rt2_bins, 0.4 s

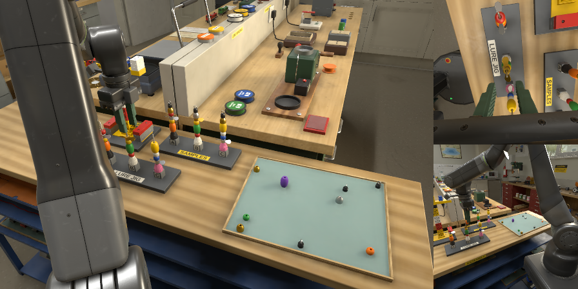R 412 388 183, 0 0 -100, 98 20 0, 31. Base. Camera -19 -256 624, 64 50 -58, 60 -80 -3

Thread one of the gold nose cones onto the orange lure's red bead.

0 128 76 134 128 128 76 183 128 128 128
